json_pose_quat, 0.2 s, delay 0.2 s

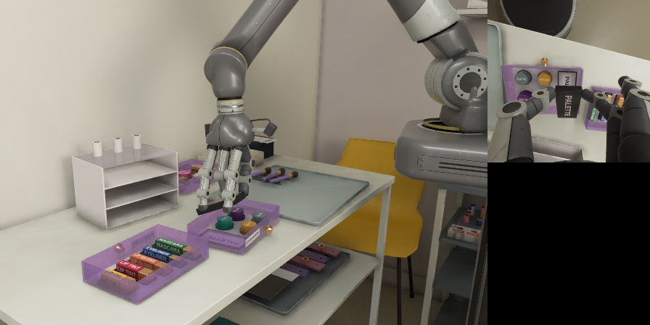R 486 217 132, -10 3 -99, 5 100 3, 46, tips 0 -36 176, 30 98 175, 0 34 178, -30 94 176. Base. Camera 91 1086 460, 38 -88 -26, -92 -40 1
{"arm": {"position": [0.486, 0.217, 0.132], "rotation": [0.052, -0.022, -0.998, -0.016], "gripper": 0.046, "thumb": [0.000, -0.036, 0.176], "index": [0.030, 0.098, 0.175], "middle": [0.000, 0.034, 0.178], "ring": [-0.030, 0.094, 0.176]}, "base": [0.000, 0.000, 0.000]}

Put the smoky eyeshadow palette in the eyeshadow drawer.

{"arm": {"position": [0.486, 0.215, 0.087], "rotation": [0.020, -0.025, -0.999, -0.016], "gripper": 0.032, "thumb": [0.000, -0.022, 0.172], "index": [0.030, 0.097, 0.176], "middle": [0.000, 0.013, 0.172]}}
